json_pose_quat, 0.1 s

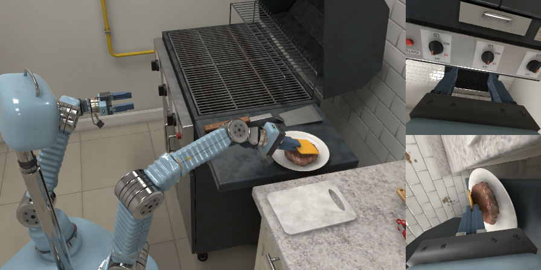R 514 -525 956, 66 -64 -40, -29 28 -92, 4. L 583 195 816, 71 -70 0, 70 71 0, 70. Camera -475 -797 1819, 66 40 -64, 52 -85 0
{"right": {"position": [0.514, -0.525, 0.956], "rotation": [0.213, -0.326, 0.772, -0.503], "gripper": 0.004}, "left": {"position": [0.583, 0.195, 0.816], "rotation": [0.654, 0.267, 0.655, -0.269], "gripper": 0.070}}

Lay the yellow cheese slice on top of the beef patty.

{"right": {"position": [0.515, -0.525, 0.956], "rotation": [0.213, -0.326, 0.772, -0.502], "gripper": 0.007}}
